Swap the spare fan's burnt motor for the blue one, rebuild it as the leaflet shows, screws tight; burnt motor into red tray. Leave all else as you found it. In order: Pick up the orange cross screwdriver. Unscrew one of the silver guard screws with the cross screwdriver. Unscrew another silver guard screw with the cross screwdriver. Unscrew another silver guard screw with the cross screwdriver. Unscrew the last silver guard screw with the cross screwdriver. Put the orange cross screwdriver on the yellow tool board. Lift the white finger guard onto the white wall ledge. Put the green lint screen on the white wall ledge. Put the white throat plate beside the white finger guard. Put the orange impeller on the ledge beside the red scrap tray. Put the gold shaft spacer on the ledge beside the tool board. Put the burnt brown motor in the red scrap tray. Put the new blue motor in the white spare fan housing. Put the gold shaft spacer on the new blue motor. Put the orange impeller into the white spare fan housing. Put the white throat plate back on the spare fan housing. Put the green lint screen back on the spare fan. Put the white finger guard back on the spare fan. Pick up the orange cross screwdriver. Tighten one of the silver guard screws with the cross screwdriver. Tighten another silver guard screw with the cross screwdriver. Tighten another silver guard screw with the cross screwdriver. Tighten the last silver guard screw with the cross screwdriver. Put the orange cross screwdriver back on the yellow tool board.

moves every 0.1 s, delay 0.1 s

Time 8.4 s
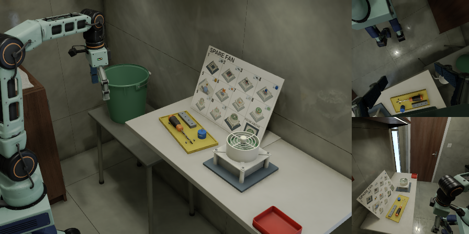C533 R426683582499600500457500590138e377611509

hold
R500499500
R500495500e500495500
R500489500e500489500
R500485500e500483500
R500481500e500480500
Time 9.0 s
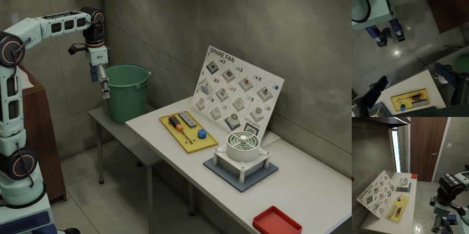C533 R426681582499600500457500590138e377609509

R500477500e500479500
R500473500e500479500
R500475500e500479500
R500478500e500479500
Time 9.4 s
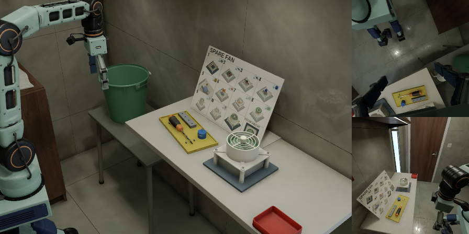C533 R426671582499600500457500590138e377600509

R500480500e500480500
R500481500e500480500
R500481500e500480500
R500481500e500480500
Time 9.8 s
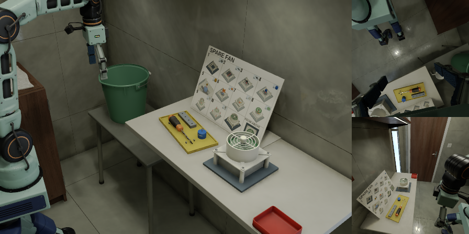C533 R426661582499600500457500590138e377591509

R500480500e500480500
R500479500e500480500
R500480500e500480500
R500480500e500480500
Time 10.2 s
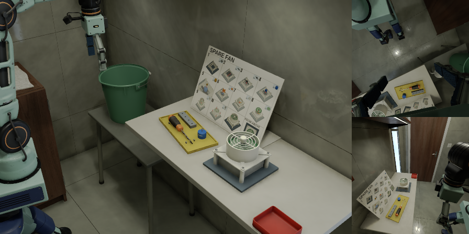C533 R426652582499600500457500590138e377582509

R500480500e500480500
R500482500e500480500
R500481500e500480500
R500480500e500480500
